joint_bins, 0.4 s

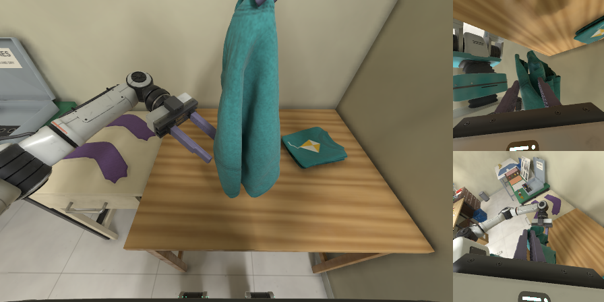R joints 101 40 -51 94 122 -84 -160, 421 -44 516, 9 78 -62, 79 -43 -43, 7. L joints 67 29 -64 69 137 -94 -86, 425 29 232, -56 -76 -33, 80 -59 0, 51. Torso joints 336. Base. Head 0 49. Camera 148 0 542, 66 0 -75, 0 -100 0

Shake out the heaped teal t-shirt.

128 128 128 128 128 128 128 16 128 128 128 128 128 128 128 102 128 128 128 128 128 128
